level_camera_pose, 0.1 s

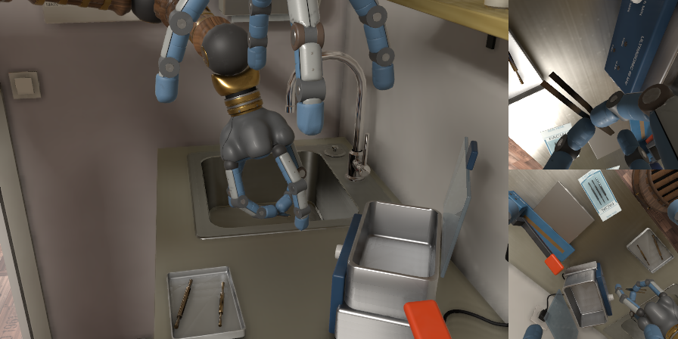R 24 139 521, 0 100 0, -19 0 98, 195, tips 0 -110 179, 109 0 179, 0 109 179, -109 0 179. L 39 444 798, 29 93 -21, 79 -11 61, 1, tips 0 10 163, 138 0 162, 1 -11 163, -57 0 185. Camera 649, 0 41 91, 100 0 0
R506535380500600500481500598195t500500500i500500500m500500500r500500500 L510611450529593479579489561001t500500500i500500500m500500500r500500500

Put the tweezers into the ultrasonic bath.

L519607450537590477570490571000t500486488i501500499m499521482
